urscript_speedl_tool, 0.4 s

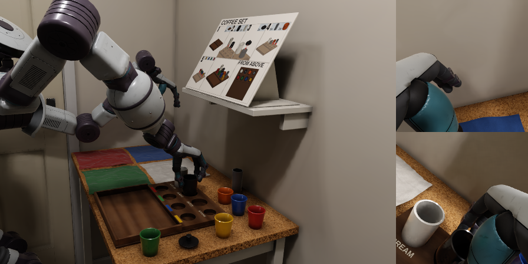R -14 491 1161, 11 99 8, 79 -14 60, 51, tips 22 20 153, 30 92 155, 6 91 155. L -148 307 1659, 0 100 0, -71 0 -71, 119, tips 21 13 152, 30 -130 154, 6 -130 154. Base. Camera 570, 1 26 97, 100 -4 0

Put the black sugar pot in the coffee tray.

speedl(in_tool([-0.001, -0.007, 0.025, 0.00, 0.00, 0.00]), a=5) # right
rq_move(178) # right
set_thumb([-0.002, 0.000, 0.000]) # right
set_index([0.000, 0.000, 0.000]) # right
set_middle([0.000, 0.000, 0.000]) # right
speedl(in_tool([0.000, 0.000, 0.000, 0.00, 0.00, 0.00]), a=5) # left
rq_move(0) # left
set_thumb([0.000, 0.000, 0.000]) # left
set_index([0.000, 0.000, 0.000]) # left
set_middle([0.000, 0.000, 0.000]) # left
set_base([0.000, 0.000, 0.000])
